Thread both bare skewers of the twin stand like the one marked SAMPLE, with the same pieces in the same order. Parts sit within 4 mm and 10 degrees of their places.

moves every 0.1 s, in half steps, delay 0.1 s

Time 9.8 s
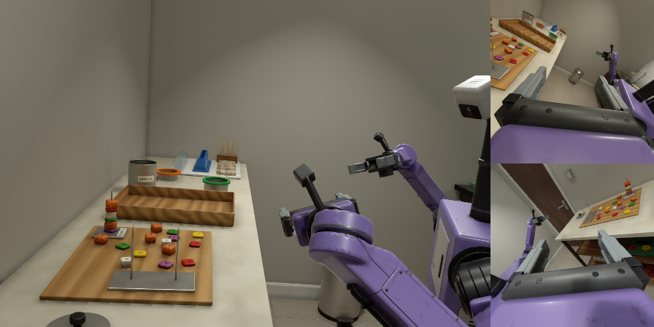C511 R595559574424507435442538572094e697613616 L535557443498509600594467505094e602602371

hold
R500496500 L500496500
R500488500e500488500 L500488500e500488500
R500476500e500476500 L500476500e500476500
R500462500e501462498 L500462500e500462500
R500450500e500450500 L500450500e500450500
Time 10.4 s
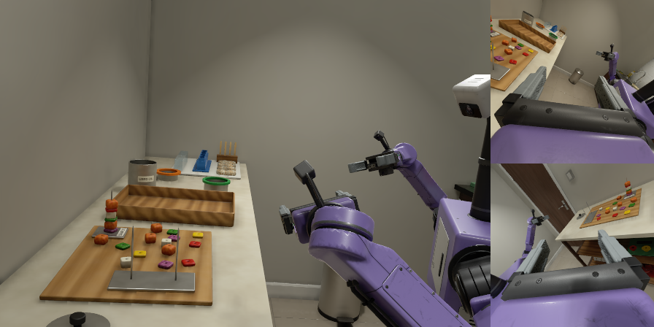C511 R595556574424507435442538572094e697610616 L535555443498509600594467505094e602598371

R500438500e497440503 L500438500e498442499
R500434500e496438505 L500434500e498438499
R500438500e497440503 L500438500e498440499
R500440500e499442502 L500440500e498442499
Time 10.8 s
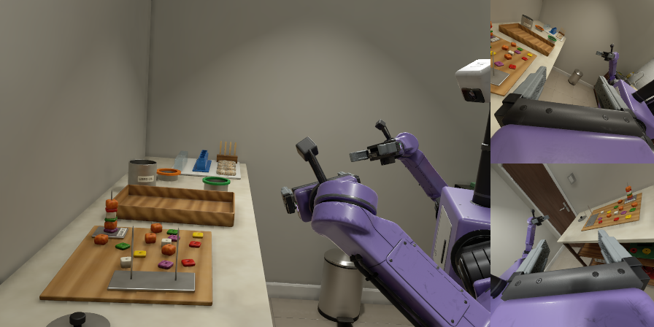C511 R595545574424507435442539572094e696600617 L535543443498509600594467505094e601588371

R500446500e500446500 L500446500e500446500
R500446500e500446500 L500446500e500448500
R500446500e500448500 L500446500e500448500
R500444500e500446500 L500444500e500446500
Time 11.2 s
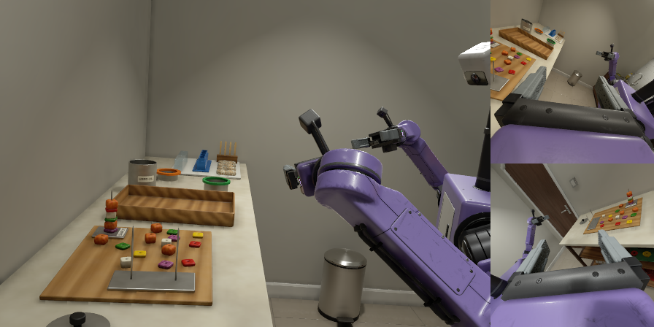C511 R595537574424507435442539572094e696591617 L535535443498509600594467505094e601579371

R500444500e500446500 L500444500e500444500
R500446500e501446498 L500446500e500444500
R500444500e503444499 L500444500e500444500
R502444501e503444499 L500444500e500444500
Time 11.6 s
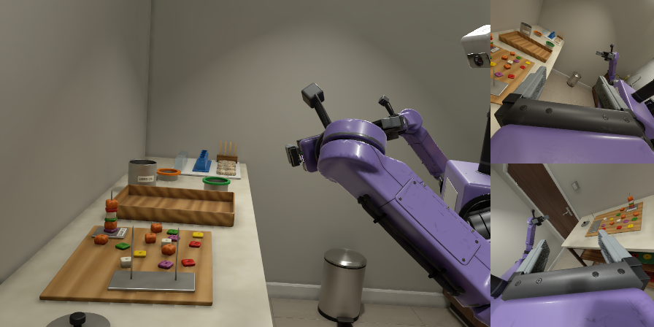C511 R595527574424507435442539572094e696581617 L535526443498509600594467505094e601570371

R502446501e503446499 L502446501e502446501
R500446500e500446500 L502446501e500446500
R500446500e500446500 L500446500e500446500
R500448500e501448498 L500448500e500446500
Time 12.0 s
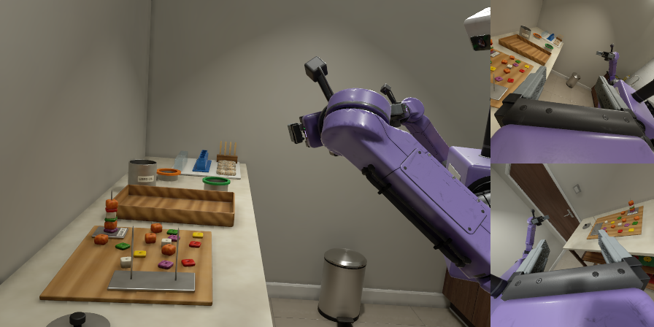C511 R595518574424507435442538572094e696572617 L535516443498509600594467505094e601560371

R500456500e505452493 L500456500e504450500
R500468500e505464493 L500468500e504462500
hold
hold
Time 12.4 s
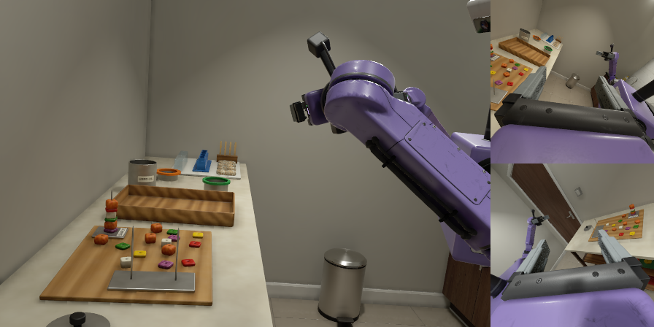C511 R595511574424507435442538572094e697565616 L535509443498509600594467505094e602553371

hold
hold
hold
hold
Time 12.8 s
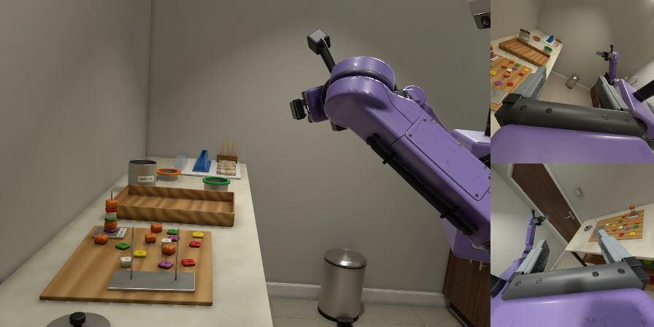C511 R595511574424507435442538572094e697565616 L535509443498509600594467505094e602553371

B503500503
B512500514
B525501531
R491502501 L494502500 B539502548
B550503561
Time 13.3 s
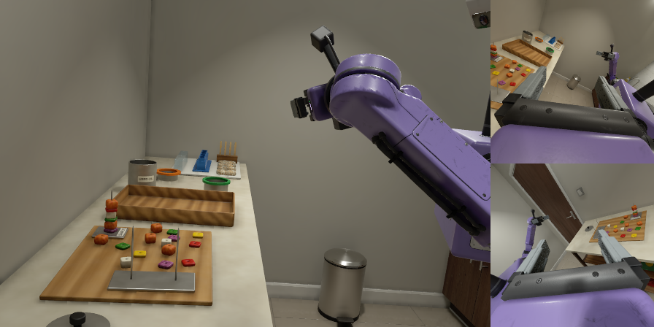C511 R586510572428507431438538569094e679565621 L534508438493509599594467510094e603553370

R486502497 B558503568
B562504573
L501500496 B561504572
B556504568
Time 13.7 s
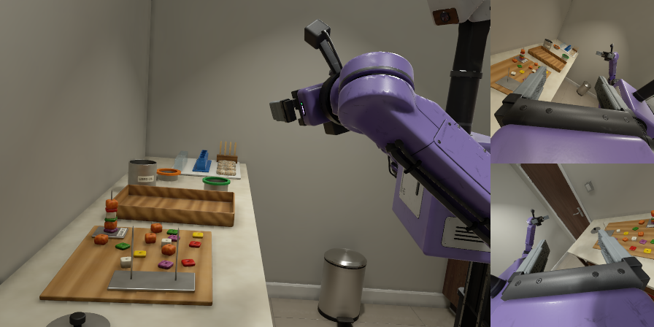C511 R543511560444507417425539554094e630565628 L521509417471510595589467530094e605554366

B547503556
L504498500 B536502542
B521501524
R511496504 L507496505 B508500512
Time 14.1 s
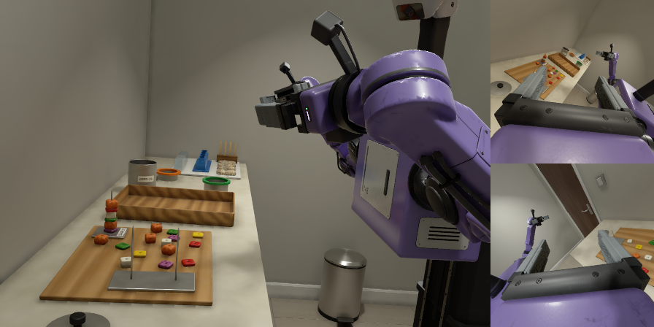C511 R520511548455507411419539544094e597565627 L517510404460509591585467541094e607554364

R512496507 B500500516
B499500534
R503500499 B500500553
L497502492 B500500562
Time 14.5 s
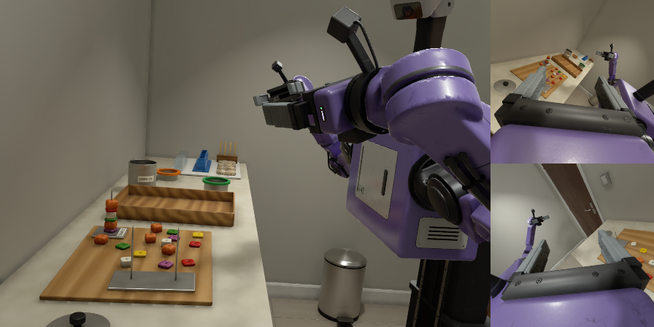C511 R519510544461507408416538539094e587565626 L524509400454510588582467546094e617553364

B500500559
B500500547
R503498503 B500500528
L500498506
